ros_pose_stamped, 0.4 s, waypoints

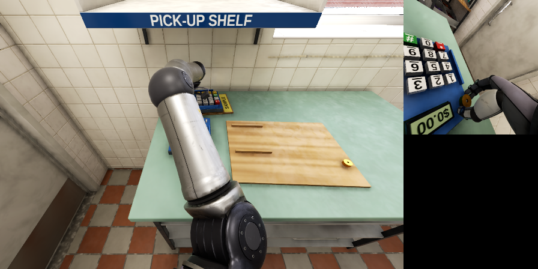R 378 -513 40, 0 0 -100, 65 76 0, 25, tips 12 20 105, 20 58 106, 6 57 106, -9 34 55. Base. Head -67 45. Camera 83 -78 458, 28 -65 -70, -92 -39 0
pose: {position: {x: 0.3784, y: -0.5131, z: 0.0401}, orientation: {x: -0.345, y: -0.939, z: 0.001, w: 0.001}}
gripper: {position: 0.0253}
thumb: {thumb_x: 0.0124, thumb_y: 0.0197, thumb_z: 0.1049}
index: {index_x: 0.0197, index_y: 0.0581, index_z: 0.1055}
middle: {middle_x: 0.0057, middle_y: 0.0572, middle_z: 0.1057}
ring: {ring_x: -0.0085, ring_y: 0.0338, ring_z: 0.0550}
base: {forward: 0.0000, left: 0.0000, turn_left: 0.000}
head: {pan: -1.168, tilt: 0.778}

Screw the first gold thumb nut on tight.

pose: {position: {x: 0.3784, y: -0.5131, z: 0.0403}, orientation: {x: -0.479, y: -0.878, z: 0.000, w: 0.001}}
gripper: {position: 0.0040}
thumb: {thumb_x: 0.0134, thumb_y: 0.0315, thumb_z: 0.1026}
index: {index_x: 0.0197, index_y: 0.0516, index_z: 0.1046}
middle: {middle_x: 0.0051, middle_y: 0.0504, middle_z: 0.1037}
ring: {ring_x: -0.0085, ring_y: 0.0338, ring_z: 0.0530}
base: {forward: 0.0000, left: 0.0001, turn_left: 0.000}
